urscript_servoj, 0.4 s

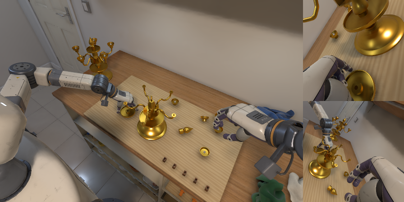R joints 101 81 -71 105 130 -72 -33, 457 -299 1195, 13 27 -95, 43 85 30, 19, tips 15 30 124, 24 64 126, 6 64 125, -10 40 66, -21 39 59. L joints 82 58 -96 113 71 -44 16, 519 166 894, 0 0 -100, -70 71 0, 63, tips 15 6 125, 15 -99 126, 6 -44 74, -10 -40 66, -21 -39 60. Torso joints 676. Base. Camera 131 -288 1603, 54 40 -74, 59 -81 -1
servoj([1.7667, 1.4110, -1.2465, 1.8365, 2.2767, -1.2569, -0.5727]) # right
rq_move(204) # right
set_thumb([0.015, 0.030, 0.124]) # right
set_index([0.024, 0.064, 0.126]) # right
set_middle([0.006, 0.064, 0.125]) # right
set_ring([-0.010, 0.040, 0.066]) # right
set_little([-0.021, 0.039, 0.059]) # right
servoj([1.4279, 1.0104, -1.6703, 1.9778, 1.2410, -0.7688, 0.2796]) # left
rq_move(88) # left
set_thumb([0.015, 0.006, 0.125]) # left
set_index([0.015, -0.099, 0.126]) # left
set_middle([0.006, -0.044, 0.074]) # left
set_ring([-0.010, -0.040, 0.066]) # left
set_little([-0.021, -0.039, 0.060]) # left
set_torso([0.676])
set_base([0.000, 0.000, 0.0000])

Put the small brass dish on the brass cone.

set_middle([0.007, 0.064, 0.125]) # right
set_ring([-0.010, 0.040, 0.065]) # right
servoj([1.4223, 1.0090, -1.6712, 1.9755, 1.2350, -0.7655, 0.2811]) # left
rq_move(99) # left
set_thumb([0.015, 0.003, 0.125]) # left
set_index([0.015, -0.097, 0.125]) # left
set_middle([0.006, -0.044, 0.075]) # left
set_ring([-0.010, -0.040, 0.067]) # left
set_base([0.000, 0.000, -0.0001])
